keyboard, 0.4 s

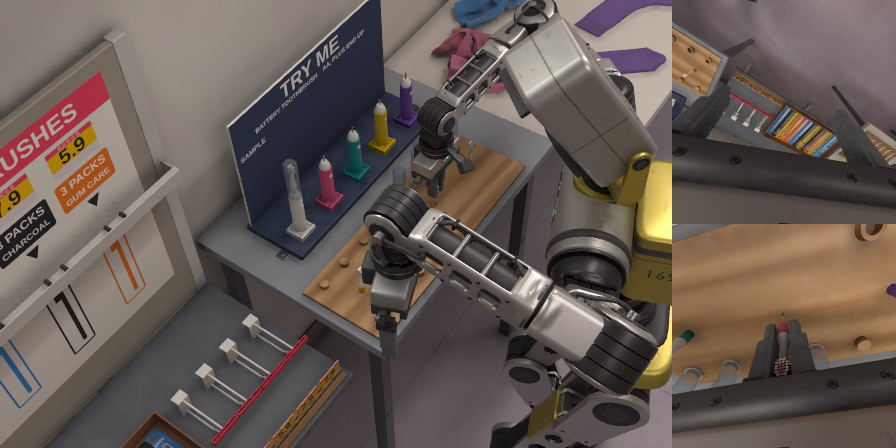R 97 1448 1264, -1 100 0, -60 -1 -80, 12. L 6 1038 683, 0 100 0, -27 0 -96, 110. Base. Camera 1514, -6 77 63, 100 8 0

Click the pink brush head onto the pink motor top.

R> a53 r72 w6 x12
